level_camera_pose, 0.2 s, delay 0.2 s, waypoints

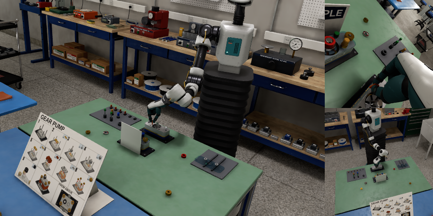R 19 801 1531, -5 100 1, -95 -5 29, 0, tips 15 39 124, 17 53 126, 7 45 63, -10 43 56, -22 42 51. Base. Camera 905, 4 43 90, 100 -9 0
R505700633495600501405495529000t500500500i500500500m500500500r500500500l500500500 B500500500

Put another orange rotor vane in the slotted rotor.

R512705634495600501403495525000t502509497i500492497m500499500l501499501 B500500499
